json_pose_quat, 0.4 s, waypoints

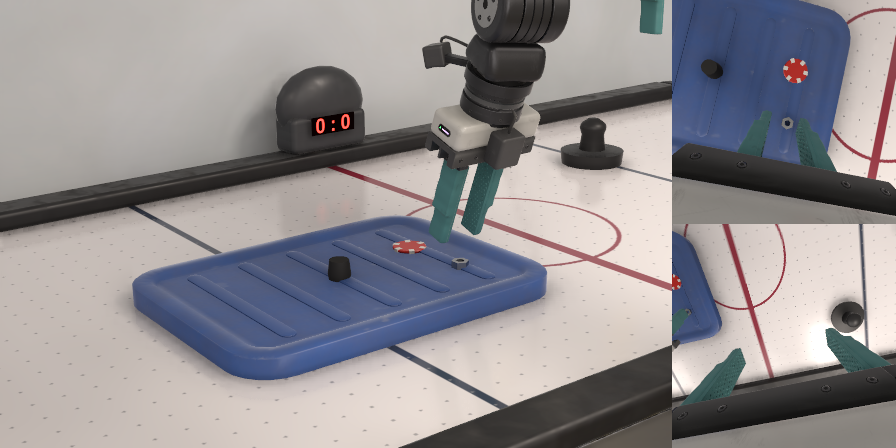R 653 -165 279, 0 0 -100, 0 -100 0, 110. L 722 113 73, 34 0 -94, 0 -100 0, 36. Camera -170 882 454, 79 -54 -31, -57 -82 -2
{"right": {"position": [0.653, -0.165, 0.279], "rotation": [0.000, 1.000, 0.000, -0.001], "gripper": 0.110}, "left": {"position": [0.722, 0.113, 0.073], "rotation": [0.000, -0.985, -0.002, -0.172], "gripper": 0.036}}

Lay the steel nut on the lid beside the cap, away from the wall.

{"right": {"rotation": [0.000, 1.000, 0.000, 0.000]}, "left": {"position": [0.718, 0.104, 0.071], "rotation": [0.000, -0.985, -0.002, -0.171]}}
